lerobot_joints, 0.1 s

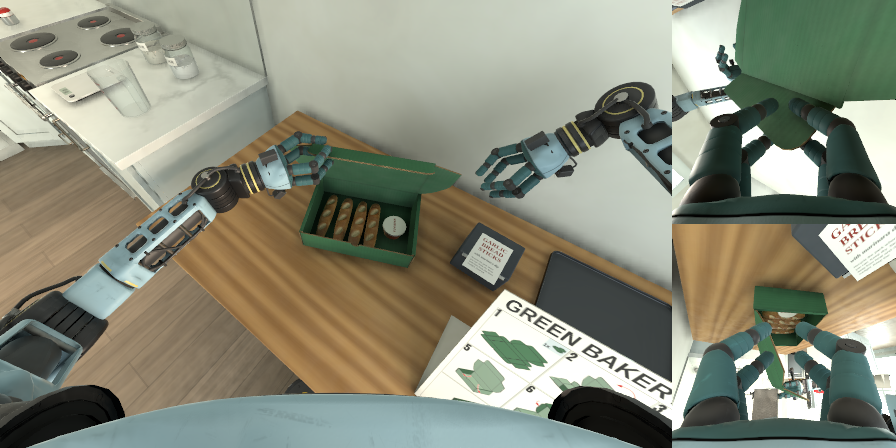R joints 61 62 -58 70 -67 86 7, 525 -333 211, 3 62 -79, -100 5 0, 24, tips 19 -20 131, 19 20 131, -19 20 131, -19 -20 131. L joints 29 38 -42 96 -43 30 -5, 548 26 272, 40 -91 7, 91 41 13, 10, tips 19 12 131, 19 -14 131, -19 -11 130, -19 13 131. Torso joints 794. Base. Head 0 56. Camera 125 0 642, 56 0 -83, 0 -100 0
{"right_j1.pos": 61.5, "right_j2.pos": 61.8, "right_j3.pos": -57.9, "right_j4.pos": 70.3, "right_j5.pos": -66.6, "right_j6.pos": 86.4, "right_j7.pos": 6.8, "right_grip.pos": 22, "right_thumb_x.pos": 18.7, "right_thumb_y.pos": -20.3, "right_thumb_z.pos": 131.0, "right_index_x.pos": 18.6, "right_index_y.pos": 20.0, "right_index_z.pos": 131.2, "right_middle_x.pos": -18.6, "right_middle_y.pos": 19.9, "right_middle_z.pos": 131.2, "right_ring_x.pos": -18.6, "right_ring_y.pos": -19.6, "right_ring_z.pos": 130.9, "left_j1.pos": 28.9, "left_j2.pos": 38.1, "left_j3.pos": -41.6, "left_j4.pos": 96.2, "left_j5.pos": -43.0, "left_j6.pos": 30.3, "left_j7.pos": -5.5, "left_grip.pos": 9, "left_thumb_x.pos": 19.3, "left_thumb_y.pos": 12.3, "left_thumb_z.pos": 130.8, "left_index_x.pos": 18.6, "left_index_y.pos": -13.6, "left_index_z.pos": 131.5, "left_middle_x.pos": -18.6, "left_middle_y.pos": -10.5, "left_middle_z.pos": 130.4, "left_ring_x.pos": -18.6, "left_ring_y.pos": 13.5, "left_ring_z.pos": 130.8, "t1.pos": 794.0, "forward.pos": 0.0, "left.pos": 0.0, "turn_left.pos": 0.0, "pan.pos": 0.1, "tilt.pos": 56.0}

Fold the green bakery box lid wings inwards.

{"right_j1.pos": 61.5, "right_j2.pos": 61.7, "right_j3.pos": -57.9, "right_j4.pos": 70.3, "right_j5.pos": -66.6, "right_j6.pos": 86.4, "right_j7.pos": 6.7, "right_grip.pos": 22, "right_thumb_x.pos": 18.7, "right_thumb_y.pos": -19.7, "right_thumb_z.pos": 131.4, "right_index_x.pos": 18.6, "right_index_y.pos": 20.2, "right_index_z.pos": 131.3, "right_middle_x.pos": -18.6, "right_middle_y.pos": 20.2, "right_middle_z.pos": 131.2, "right_ring_x.pos": -18.6, "right_ring_y.pos": -20.0, "right_ring_z.pos": 131.0, "left_j1.pos": 19.6, "left_j2.pos": 25.3, "left_j3.pos": -29.0, "left_j4.pos": 86.1, "left_j5.pos": -41.7, "left_j6.pos": 45.6, "left_j7.pos": -39.5, "left_grip.pos": 12, "left_thumb_x.pos": 17.3, "left_thumb_y.pos": 16.3, "left_thumb_z.pos": 131.8, "left_index_x.pos": 18.6, "left_index_y.pos": -13.5, "left_index_z.pos": 131.5, "left_middle_x.pos": -18.6, "left_middle_y.pos": -16.5, "left_middle_z.pos": 131.4, "left_ring_x.pos": -18.6, "left_ring_y.pos": 14.0, "left_ring_z.pos": 131.2, "t1.pos": 794.0, "forward.pos": 0.0, "left.pos": 0.1, "turn_left.pos": 0.0, "pan.pos": 0.2, "tilt.pos": 56.0}
